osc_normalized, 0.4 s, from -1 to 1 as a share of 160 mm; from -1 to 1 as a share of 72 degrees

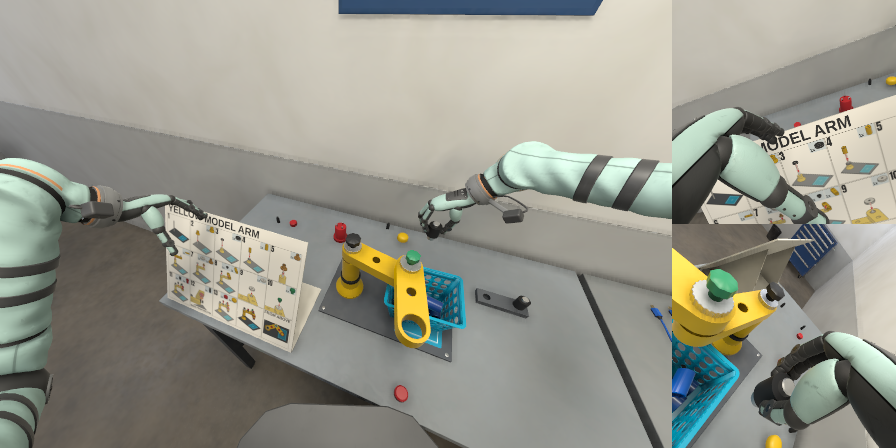R 499 -223 251, 1 0 -100, 33 95 0, 23, tips 12 21 104, 20 56 105, 5 57 105. L 419 308 309, -3 -42 -91, -100 9 0, 81, tips 13 10 103, 18 -89 104, 3 -90 105. Base. Head 2 40. Camera 114 3 633, 72 2 -70, 3 -100 0

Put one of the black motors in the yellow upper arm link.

[-0.183, 0.494, 0.212, -0.001, 0.000, 0.183, 0.81, 0.008, 0.027, -0.013, -0.004, -0.019, -0.008, -0.001, -0.018, -0.012, -0.001, 0.002, 0.000, 0.000, 0.000, 0.000, -1.00, 0.000, 0.000, 0.000, 0.000, 0.000, 0.000, 0.000, 0.000, 0.000, 0.000, 0.000, 0.000, 0.000, 0.000]
